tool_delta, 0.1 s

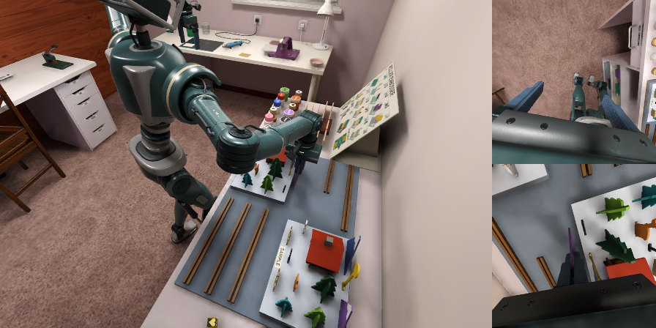R 191 623 590, 1 100 1, -91 1 41, 3. L -264 400 1203, 0 100 0, 69 0 -73, 110. Base. Camera 1601, 0 71 71, 100 0 0

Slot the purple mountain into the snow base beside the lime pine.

R528529501500500496497 L500500500
